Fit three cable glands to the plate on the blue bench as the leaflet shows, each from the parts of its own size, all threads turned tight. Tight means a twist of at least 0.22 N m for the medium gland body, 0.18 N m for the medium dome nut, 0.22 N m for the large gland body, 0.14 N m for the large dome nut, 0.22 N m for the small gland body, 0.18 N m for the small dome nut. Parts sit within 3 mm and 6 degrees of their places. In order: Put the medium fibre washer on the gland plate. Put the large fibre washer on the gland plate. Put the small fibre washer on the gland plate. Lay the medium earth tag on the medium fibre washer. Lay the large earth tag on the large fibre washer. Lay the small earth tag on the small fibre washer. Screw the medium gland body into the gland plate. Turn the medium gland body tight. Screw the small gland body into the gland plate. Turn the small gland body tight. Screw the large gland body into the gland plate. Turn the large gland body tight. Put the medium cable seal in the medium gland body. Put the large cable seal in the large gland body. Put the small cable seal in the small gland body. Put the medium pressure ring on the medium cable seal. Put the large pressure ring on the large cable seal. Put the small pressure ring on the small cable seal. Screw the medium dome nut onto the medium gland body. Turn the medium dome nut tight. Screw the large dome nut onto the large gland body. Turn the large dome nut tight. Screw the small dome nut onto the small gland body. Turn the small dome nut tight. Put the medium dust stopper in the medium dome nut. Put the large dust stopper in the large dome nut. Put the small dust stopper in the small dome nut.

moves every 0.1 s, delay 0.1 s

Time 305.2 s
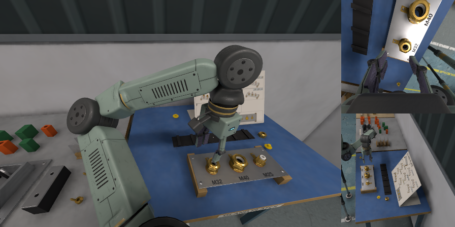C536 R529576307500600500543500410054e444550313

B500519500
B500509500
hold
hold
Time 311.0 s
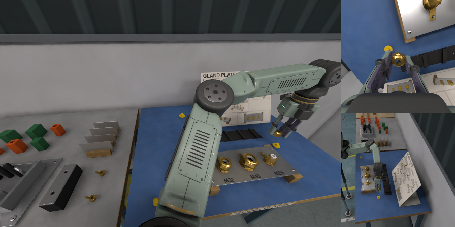C536 R610586334500600501400500498031e522537319

R466490459498447500500e464498509
R466492459498446500500e467504510
R468495462499453501500e472504507
R472500466499464501500e478509508
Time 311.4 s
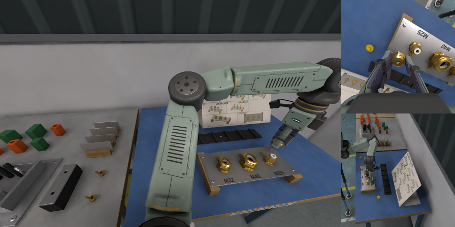C536 R597583317501600501427501431031e507537323

R481504477499477501500e487512508
R491504489499489500500e494510506
R498501497
R500500499499500500500
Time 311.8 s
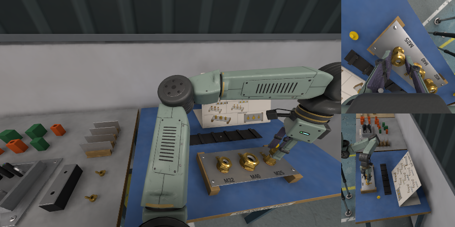C536 R591584311500600501443501418031e503540325

hold
R501502500
R501507500
R500511500
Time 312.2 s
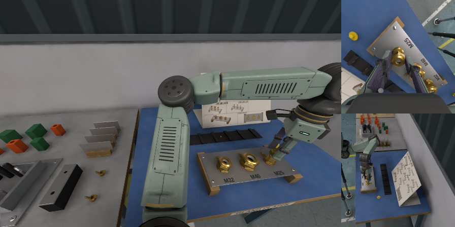C536 R592585311500600500443500418031e504540325

R500511500
R500508501
R500504500
hold
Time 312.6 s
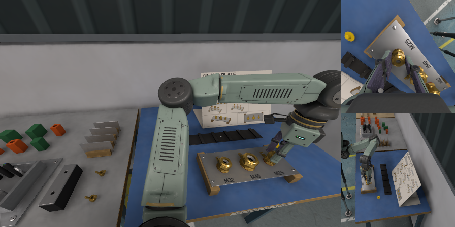C536 R591589311500600500443500418031e503541326

hold
R500501500500514500500
R500501500500529500500
R500501500500544500500
R500501500500553500500e507521509
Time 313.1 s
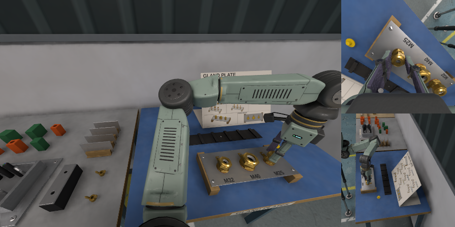C536 R591589311500600500423500436031e504545327

R500501500500557500500
R500501500500558500500
R500501500500559500500
R500501500500557500500e502506502
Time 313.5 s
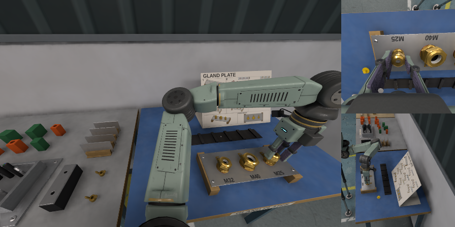C536 R591589311500600500401500512031e507553330

R500501500500557500500e500501500
R500501500500558500500e499497499
R500501500500559500500
R500501500500558500500e499499500
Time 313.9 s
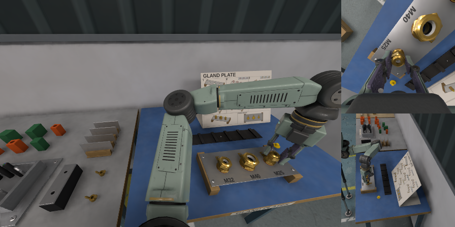C536 R592589311500600500442500581031e507553330

R500501500500558500500
R500501500500558500500e498496499
R500501500500558500500
R500501500500558500500e498498499
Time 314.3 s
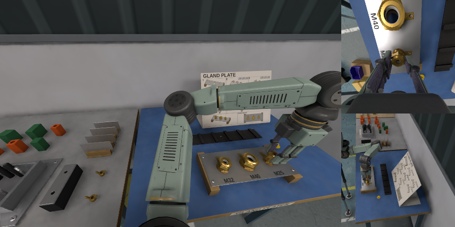C536 R592589311500600500520500598031e507553330

R500501500500558500500e499498499
R500501500500558500500
R500501500500558500500e500502501
R500500500500559500500e499499500
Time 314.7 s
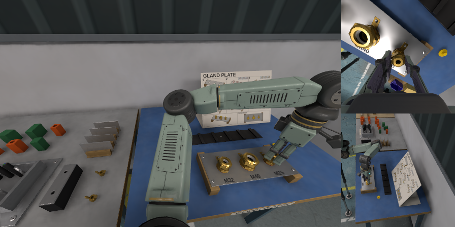C536 R591589311500600500586500551031e507554331

R500500500500558500500e497496499
R500500500500557500500
R500500500500558500500e499499500
R500500500500558500500e499500500
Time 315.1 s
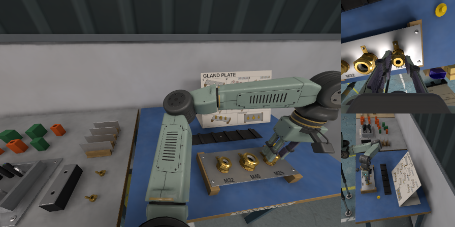C536 R591589311500600500596500471031e507553331

R501500500500558499500e499498499
R501500500500557500500e500501500
R501500500500558500500
R500500500500555499500
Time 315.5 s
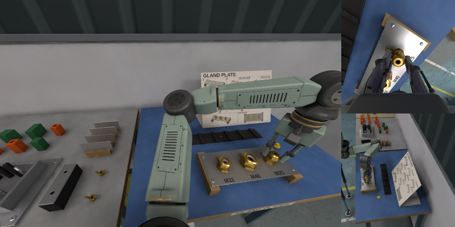C536 R591589311500600500543500410031e507554331

R500500500500535499500
R501500500500514500500
hold
hold
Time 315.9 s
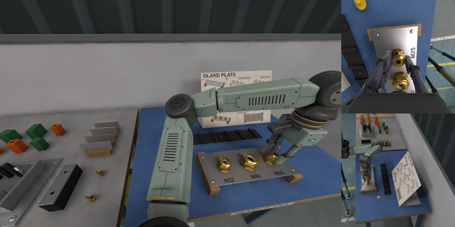C536 R591589311500600500503500400031e509557332

R500500500500495500510
R500500500500488500500
R500500500500477500500
R500500500500468500500
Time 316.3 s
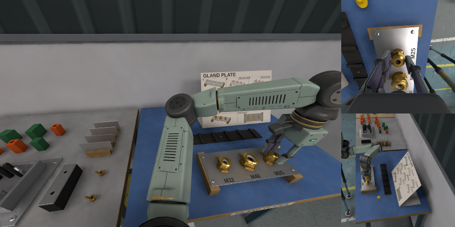C536 R591589311500600500513500401041e508556331

R500500500500457500500
R500500500500449500500
R500500500500444500500
R500500500500444499500
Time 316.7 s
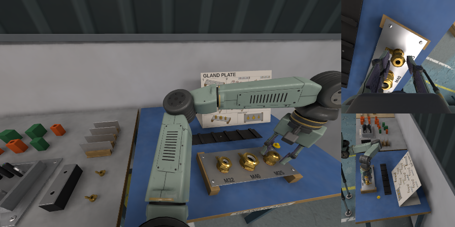C536 R591589311500600500571500429041e506549329

R500500500500444500500
R500500500500443500500e497489496
R500500500500443500500
R500500500500444499500e499500500
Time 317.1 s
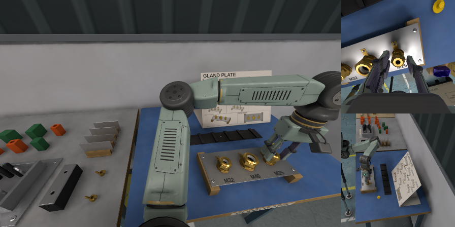C536 R592589311500600500600500503041e504544327

R500499500500444500500e500503501
R500500500500443500500e501507503
R500500500500444500500e500500500
R500500500500443500500e500502501
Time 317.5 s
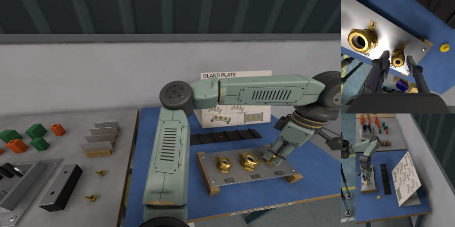C536 R591589311500600501567500575041e504545327

R500500500500444500500e500498499
R500500500500442500500e500500500
R500500500500442500500e499498499
R500500500500444500500e500502501
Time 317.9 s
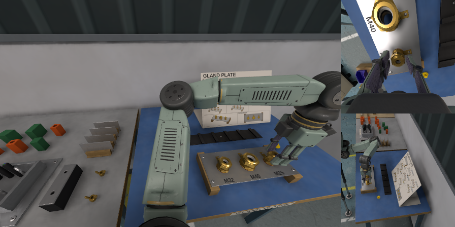C536 R591589311500600500491500600041e504544327

R500500500500443500500e499499500
R500500500500443500500e500501501
R500500500500444500500e499498499
R500500500500443500500e500501500
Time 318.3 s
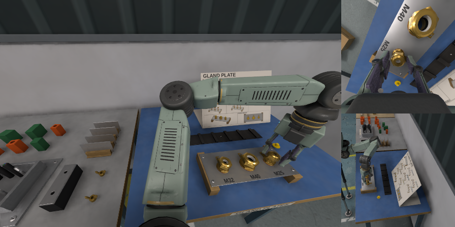C536 R592589311500600500422500562041e504545327

R500500500500444500500e499499499
R500500500500443500500e500502501
R500500500500442500500e499499500
R500500500500447500500e500502501
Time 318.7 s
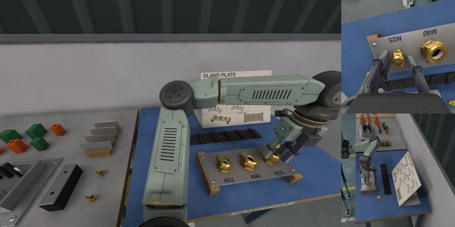C536 R591589311500600500401500486041e504544327

R500500500500466500500
R500500500500488500500
R500500500500498500500
hold
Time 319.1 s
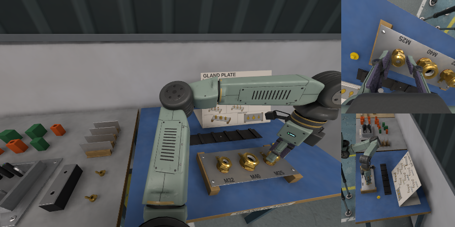C536 R591589311500600500415500448041e504544327

R500500500500501500486
R500500500500506500500
R500500500500512500500
R500500500500522500500e504511505
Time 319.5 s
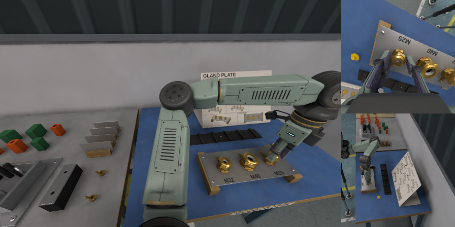C536 R591589311500600500411500455032e504545327

R501500500500531500500
R501500500500543500500
R500500500500551500494
R500500500500556500500
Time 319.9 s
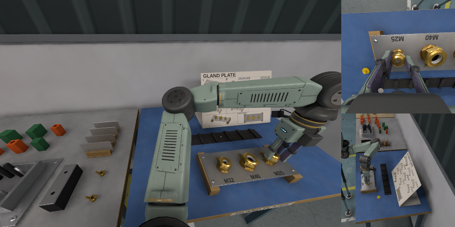C536 R591589311500600500401500510031e506551330

R500500500500557500500e502506502
R500500500500557500500
R500500500500557500500e499498499
R500500500500558500500e500498499
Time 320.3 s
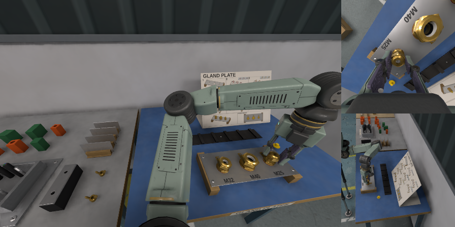C536 R591589311500600500440500580031e507554330

R500500500500557500500e498494498
R500500500500556500500
R500500500500558500500e500500500
R500500500500557500500e500500500
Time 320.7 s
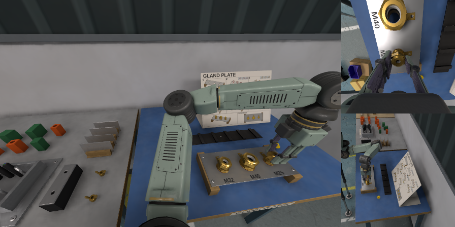C536 R592589311500600500518500598031e507553330

R500500500500556500500e500501500
R500500500500556500500e499499500
R500500500500557500500
R500500500500557500500e498499500
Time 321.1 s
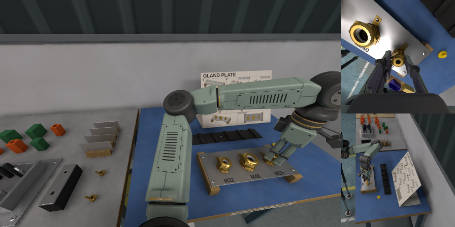C536 R591589311500600500583500555031e507554331

R500500500500557500500
R500500500500557500500e499498499
R501500500500557500500e499499500
R501500500500557500500e498496499
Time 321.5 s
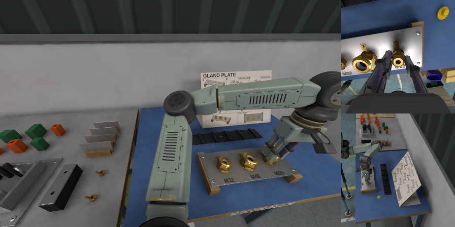C536 R591589311500600500598500478031e507553330

R501500500500558500500e499499500
R500500500500557499500e499503501
R501500500500558499500e499500500
R501500500500556500500
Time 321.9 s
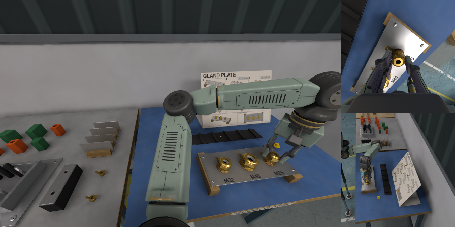C536 R591589311500600500550500413031e507553330

R501500500500553500500
R501500500500535500500
R501500500500514499500
hold
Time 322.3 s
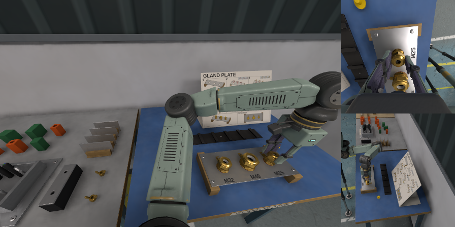C536 R591589311500600500501500400031e508556331

hold
R501500500500494500510
R501500500500487500500
R500500500500478500500
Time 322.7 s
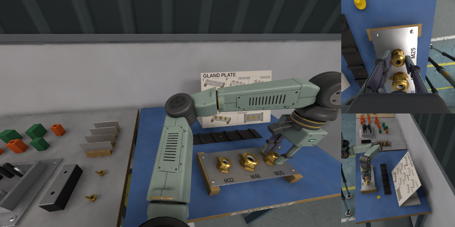C536 R592589311500600500509500400039e508556331

R499500500500469499500
R500500500500457499500
R500500500500448500500e492481494
R500500500500444500500
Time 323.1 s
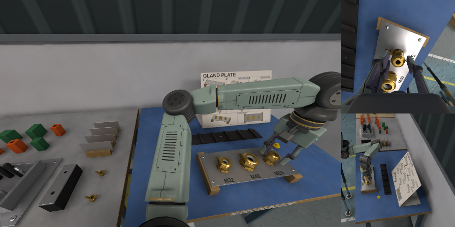C536 R592589311500600500562500422041e506550329

R500500500500444500500
R500500500499443500500e496488495
R500499500499443500500e498494497
R500500500500443500500e500500500
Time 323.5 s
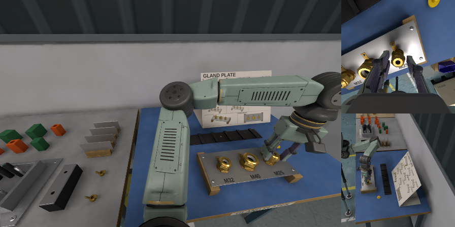C536 R591589311500600500600500491041e504545327

R500500500500443500500e500499500
R500500500500444500500e500501501
R500500500500443500500e499499500
R500500500500444500500e500501500
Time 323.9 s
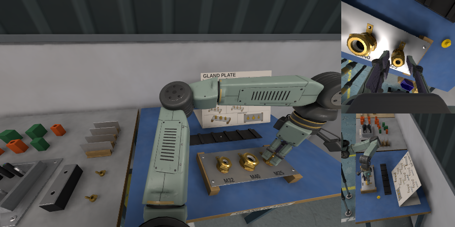C536 R592590311500600500575500566041e504545327

R500500500500444500500e500499499
R500500500500444500500e500501500
R500500500500443500500e500498499
R500500500500444500500e500500500
